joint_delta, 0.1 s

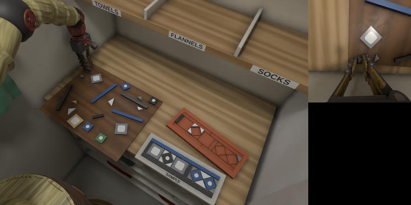R joints -30 53 23 54 0 51 -66, 688 376 38, -1 0 -100, -100 -9 1, 20. Torso joints 263. Base. Camera 193 -290 845, 49 27 -83, 52 -85 3

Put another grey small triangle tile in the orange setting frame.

R500504501498500495501500
